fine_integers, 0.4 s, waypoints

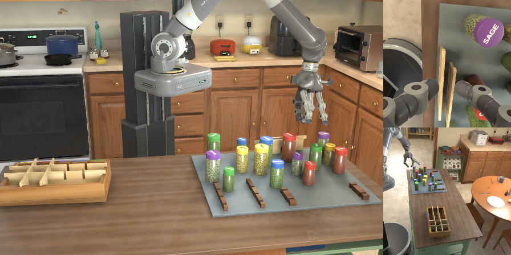R 571 223 143, 3 -17 -99, 84 -53 11, 20, tips 0 -23 176, 30 122 160, 0 20 178, -30 125 157. Base. Camera 1414 -1100 660, -69 63 -35, 67 74 0
57100,22307,14304,26125,14358,-814,1968,0,-2268,17562,3034,12179,15960,0,2030,17829,-3034,12451,15690,0,0,0

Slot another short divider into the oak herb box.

57119,22217,6918,26760,14458,803,2015,0,-2221,17559,3034,12575,15568,0,2035,17828,-3034,12457,15683,-8,-3,-1
